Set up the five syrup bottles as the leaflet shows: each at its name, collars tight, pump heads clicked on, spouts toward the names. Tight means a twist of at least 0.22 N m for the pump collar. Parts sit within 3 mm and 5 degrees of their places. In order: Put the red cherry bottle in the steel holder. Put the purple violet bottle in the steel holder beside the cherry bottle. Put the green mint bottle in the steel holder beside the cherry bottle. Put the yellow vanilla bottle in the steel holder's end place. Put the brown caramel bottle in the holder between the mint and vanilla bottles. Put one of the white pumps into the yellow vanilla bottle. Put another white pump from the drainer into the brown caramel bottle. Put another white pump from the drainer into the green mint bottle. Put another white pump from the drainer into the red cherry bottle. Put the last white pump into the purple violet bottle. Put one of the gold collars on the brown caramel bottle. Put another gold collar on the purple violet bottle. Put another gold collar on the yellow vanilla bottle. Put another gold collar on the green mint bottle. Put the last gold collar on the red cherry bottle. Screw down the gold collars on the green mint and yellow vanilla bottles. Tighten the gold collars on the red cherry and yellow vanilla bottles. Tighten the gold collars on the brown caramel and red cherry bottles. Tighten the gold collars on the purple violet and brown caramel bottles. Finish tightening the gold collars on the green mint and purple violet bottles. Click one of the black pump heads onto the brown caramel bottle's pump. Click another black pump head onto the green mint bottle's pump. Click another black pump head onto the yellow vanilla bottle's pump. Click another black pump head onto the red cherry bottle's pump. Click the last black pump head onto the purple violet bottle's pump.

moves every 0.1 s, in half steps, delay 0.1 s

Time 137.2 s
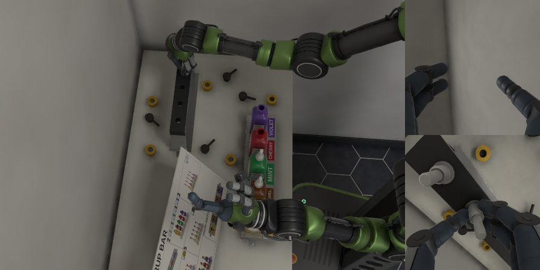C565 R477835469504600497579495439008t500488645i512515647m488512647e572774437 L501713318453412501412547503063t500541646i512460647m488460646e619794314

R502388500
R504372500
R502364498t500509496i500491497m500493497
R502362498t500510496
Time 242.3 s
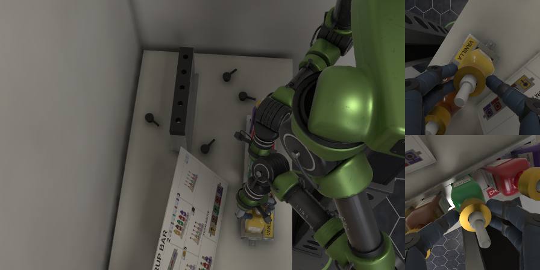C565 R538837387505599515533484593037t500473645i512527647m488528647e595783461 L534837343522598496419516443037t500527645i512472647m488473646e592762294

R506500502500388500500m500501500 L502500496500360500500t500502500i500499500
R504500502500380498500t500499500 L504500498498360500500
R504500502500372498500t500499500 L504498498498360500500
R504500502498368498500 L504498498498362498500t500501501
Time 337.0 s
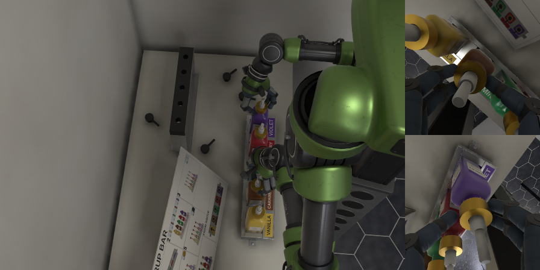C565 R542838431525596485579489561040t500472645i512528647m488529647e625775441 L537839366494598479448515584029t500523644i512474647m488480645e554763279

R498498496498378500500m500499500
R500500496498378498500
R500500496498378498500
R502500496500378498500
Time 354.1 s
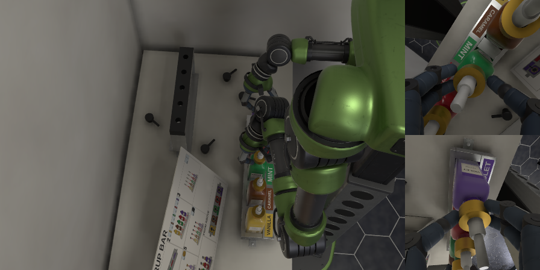C565 R542839431515595474598490519031t500476645i512523646m488525647e635769439 L538839387521598493412515455038t500527644i512472647m488472646e554781314

Rt500502500i500499500m500498500 Lt500497500i500503499m500502500
R500500500502492500500t500499500i500501500m500501500 Lt500486496i500511497m500510497
R498500498502466500500t500498500i500502500m500502500 L500500498500502500500t500476490i500520493m500519493
R498500496500432500500t500497500i500503500m500503500 L498500500500508500500t500483494i500516496m500515496
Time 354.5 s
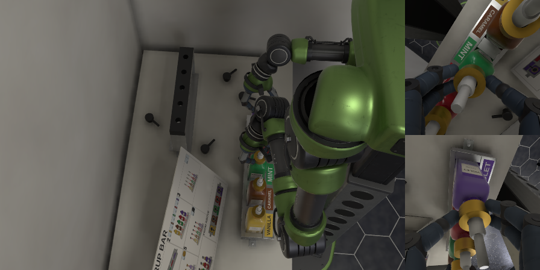C565 R542839432516596476597490524034t500475645i512525646m488527647e634769439 L538839387521598493412515456030t500523644i512475646m488475645e554781314

R496500496500404500500 L500498502500542500500t500486496i500513497m500513497
R496500494498388500500 L500498504500578500500i500514497
R498500494500380500500 L502498504500608500500
R498498494498378500500 L502500504500620500500i500513496m500512497
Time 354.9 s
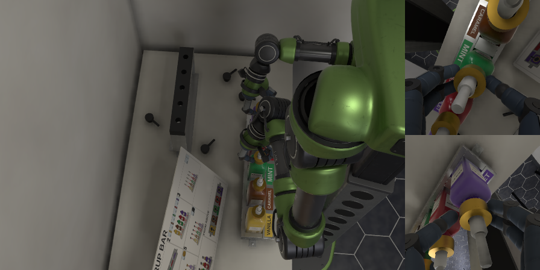C565 R542839431527596489567490574038t500472645i512527646m488529647e624775441 L538839388517597486402516489030t500523644i512476646m488476646e552781312

R500498496500378498500 L502500502502624500500
R502498496498378498500 L502500502502626500500
R504500496500380498500i500501500 L504500502502624500500
R504500494500386498500t500499500 L504500502500620500500
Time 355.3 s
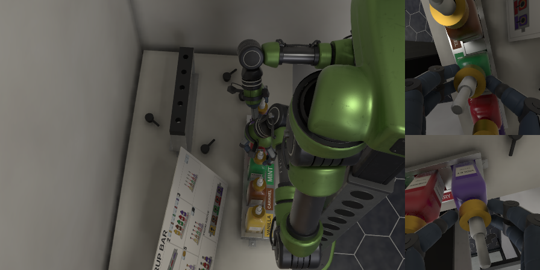C565 R542839431527596510503489599039t500472645i512527646m488529647e613780447 L538839388503597478419516557030t500523644i512476646m488476646e550778304

R502500496500420498500t500498500 L506500500500612500500t500487496i500511497m500510497
R500500498500456498500i500501500 L504500500502600498500
L502500500502570498500t500488497
Lm500510498
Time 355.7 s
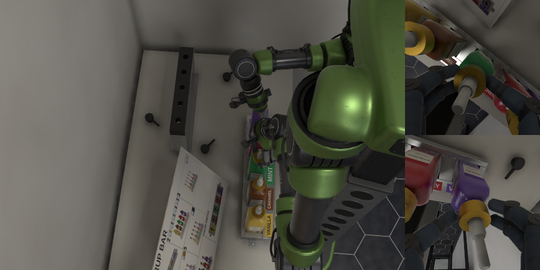C565 R542839431523596519467489594041t500471645i512528646m488529647e609781449 L538839388490597480465516592030t500524644i512476646m488476646e550775298

Lm500509498
hold
Lt500489497i500510497m500508498
Lt500490497i500509497
Rt500504500i500496500m500495499 Lt500495499i500505499m500504499
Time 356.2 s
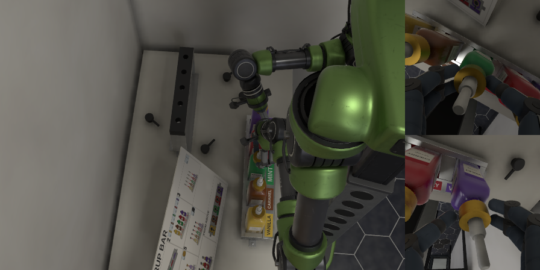C565 R542839431523596519467489594041t500471645i512529646m488529647e609781449 L538839388490598481470515594031t500524644i512476646m488476646e551775297

R502498500500502500500 L502500498t500499500i500501500m500501500
Rm500496500 L500500498500482500500t500501500i500499500m500499500
Rt500506499i500496499m500494499 L500500498500452500500t500503500i500498500m500497500
R500500500500522500500t500515495i500489497m500487496 L498500500500418500500i500497500m500497500
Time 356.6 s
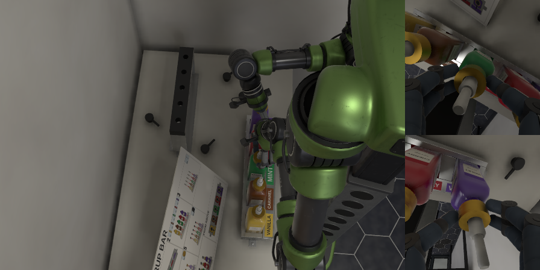C565 R542839431523596519468489594034t500474645i512525646m488526647e609781449 L538839388492598480461515591035t500526645i512474647m488474646e551775297

R498500502500558500500t500521492i500484495m500481494 L496500500500396500500
R498500502500594500500t500517494i500487496m500483495 L496500500500384502500t500502500
R498500504500614502500 L496500498498380502500i500499500
R500500504500620502500t500514496i500489497m500484496 L498498500498376502500t500502500m500499500
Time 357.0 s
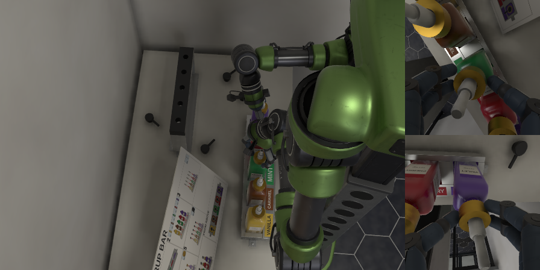C565 R542839431529595507510489599030t500477644i512523646m488525646e614780446 L538839388505598479415516551039t500528645i512472647m488472646e550778304

R500498504500620502500t500513496i500490497m500485496 L498498498498376500500
R500500504500620500500t500512496m500486496 L498498496500374500500
R502500504500620500500t500511497i500491498m500487497 L498500494500376500500
R502500502500618502500i500492498m500488497 L500500496498398502500
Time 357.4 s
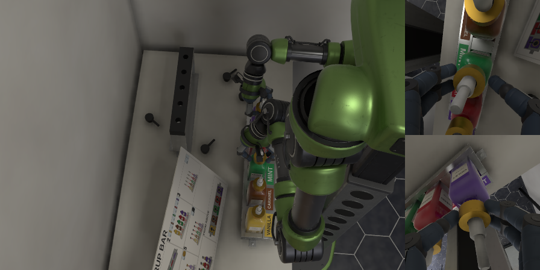C565 R542839431527595487572489569030t500476644i512523646m488525647e624775440 L538839387519598488403516481041t500529645i512472647m488471646e553781312

R502500502502612502500t500510497 L500500498498438502500t500501501
R502500502502588502500
R502500500500554502500t500509498i500493499m500489497
R500500500
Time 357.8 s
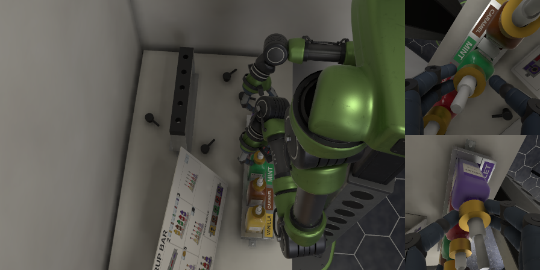C565 R542839432516595475597489522031t500476644i512523646m488525647e634769439 L538839387520598493412515455042t500531646i512472647m488471646e554781314

hold
Rt500508498i500494499 L498500498
Rt500507498i500495499m500491498
Rt500506498i500496499m500492498
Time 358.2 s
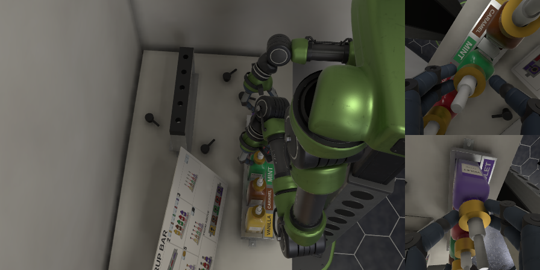C565 R542839432515596474598490519031t500476645i512523646m488525647e635769439 L538839387520598493412515456042t500531646i512472647m488471646e554781314

Rt500505499
Rt500503499i500498499m500496499 Lt500494500i500505500m500504500
Rt500501500i500499500m500499500
R500500498502482500500t500499500i500501500m500501500 Li500504500m500504500
R500500496502450500500t500497500i500503500m500503500 Lt500495498i500504499m500504499
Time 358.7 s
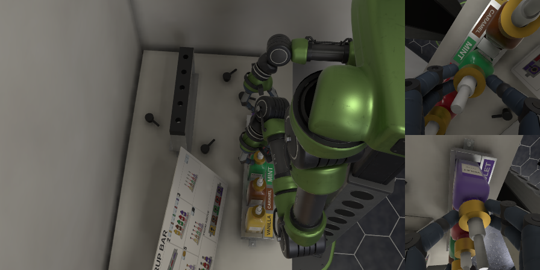C565 R542839432515596475597490521033t500475645i512524646m488526647e634769439 L538839387520598493412515456034t500526646i512474647m488474646e554781314

R498500496500416500500t500497500i500503500m500503500 L500500500500522500500t500490496i500508497m500508498
R496500494500394500500 L500500502500560498500t500490496i500509497
R496500496498384500500t500499500i500502500 L500500504500596500500t500489497i500511498m500510498
R498500494500380500500t500499500 L502498504500618500500t500487496i500512497m500512497
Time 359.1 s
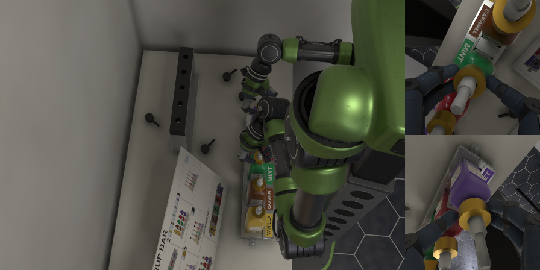C565 R542839431525596487573490568039t500472645i512527646m488529647e625774440 L538839387518597487403516480031t500524644i512475646m488475646e553781312

R500500494498378498500t500499500 L502498504500624500500t500486496i500513497
R502498494500378498500t500499500i500501500 L504500504500626500500t500487496i500512497
R502498496500378498500t500499500 L504500502502624500500t500488496i500511497m500510497
R502498496500380498500 L504500502502622500500t500489497i500510497m500509498
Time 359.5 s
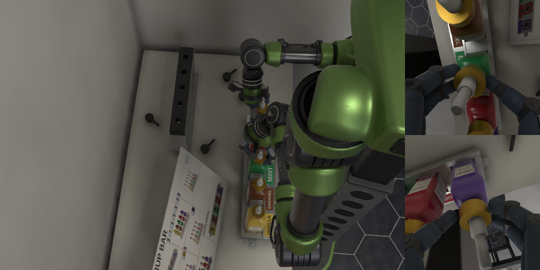C565 R542839431528596507511489599041t500471645i512528646m488529647e614779446 L538839388505597478415516550031t500524645i512476646m488475646e550779306

R502500496498402498500 L504498500502616500500t500490497i500509497
R502500496498440498500 L504500500502610500500i500509498
L504498500502586498500t500491498m500508498
L504500500502552498500
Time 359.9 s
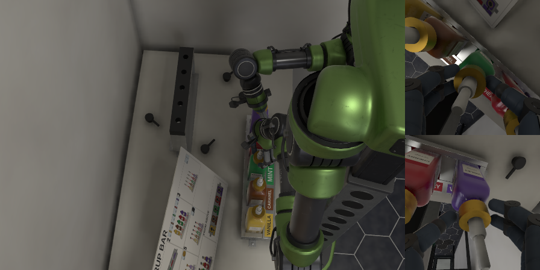C565 R542839431523596518468490594041t500471645i512529646m488529647e609781449 L538839388491597479461516591031t500524645i512476647m488475646e550775298

R500498500500498500500
Li500508498
Lt500492498i500507498m500507499
Lm500506499
